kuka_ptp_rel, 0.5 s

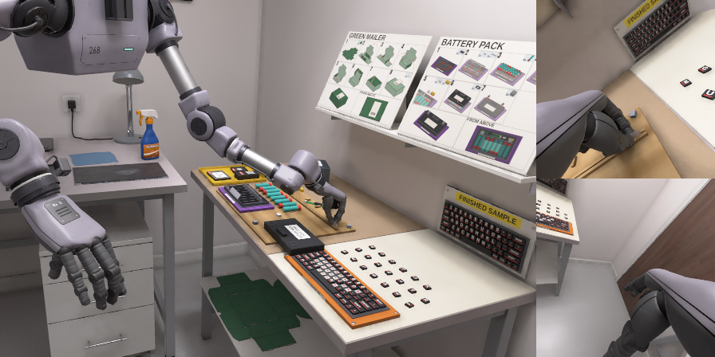R joints -31 73 116 36 -39 43, 419 -479 215, 0 0 -100, 100 0 0, 96, tips 15 -12 123, 26 105 124, 5 106 125, -16 106 122, -40 102 103. L joints 26 2 44 -39 -46 68, 602 366 30, 5 5 -100, -68 -73 -8, 0, tips 15 -41 124, 21 -53 125, 5 -53 126, -11 -40 64, -27 -38 57. Torso joints 636. Base. Camera 879 -928 593, -35 88 -32, 92 38 6

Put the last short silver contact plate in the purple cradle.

R: PTP_REL {A1 -0.26, A2 0.25, A3 -0.01, A4 -0.15, A5 0.24, A6 0.34}
L: PTP_REL {A1 -1.93, A2 -0.10, A3 7.07, A4 2.68, A5 -4.15, A6 -4.08}
L: SET_middle({middle_x 0.0, middle_y 1.4, middle_z -1.1})
L: SET_ring({ring_x -0.1, ring_y -0.1, ring_z -4.8})
L: SET_little({little_x -0.1, little_y 0.0, little_z -2.9})
